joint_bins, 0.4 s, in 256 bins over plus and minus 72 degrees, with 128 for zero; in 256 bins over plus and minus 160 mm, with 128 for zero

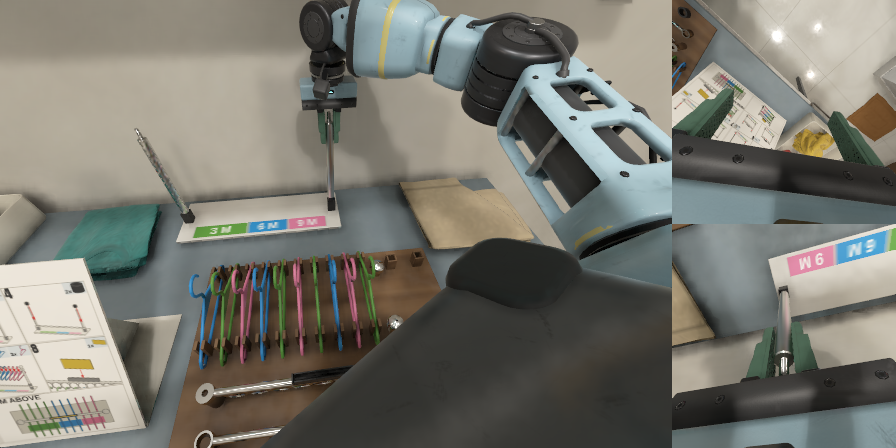R joints 134 39 -104 58 102 -93 48, 639 -372 239, -1 0 -100, 50 86 -1, 18. L joints 48 124 12 106 132 -107 21, 314 443 461, 0 0 -100, 0 100 0, 110. Torso joints 375. Base. Head -37 47. Camera 189 -48 537, 54 -41 -73, -61 -80 0

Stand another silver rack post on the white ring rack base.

126 129 128 129 127 130 128 0 128 128 128 128 128 128 128 255 128 128 128 128 128 128
